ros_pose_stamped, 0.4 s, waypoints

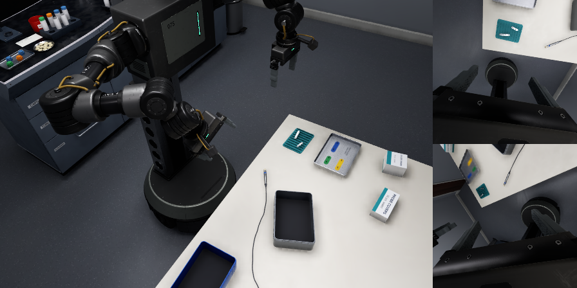R 523 -293 246, 9 58 -81, -16 -79 -59, 110. L 524 64 275, 0 0 -100, 0 -100 0, 110. Camera 979 -813 966, -46 51 -73, 78 62 -6
right_pose: {position: {x: 0.5227, y: -0.2933, z: 0.2459}, orientation: {x: -0.946, y: 0.091, z: -0.016, w: 0.310}}
right_gripper: {position: 0.1100}
left_pose: {position: {x: 0.5237, y: 0.0637, z: 0.2755}, orientation: {x: -1.000, y: 0.000, z: 0.000, w: 0.000}}
left_gripper: {position: 0.1100}

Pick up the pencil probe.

right_pose: {position: {x: 0.5371, y: -0.2931, z: 0.2834}, orientation: {x: -0.969, y: -0.056, z: -0.077, w: 0.229}}
left_pose: {position: {x: 0.5237, y: 0.0637, z: 0.2757}, orientation: {x: -1.000, y: 0.000, z: 0.000, w: 0.000}}
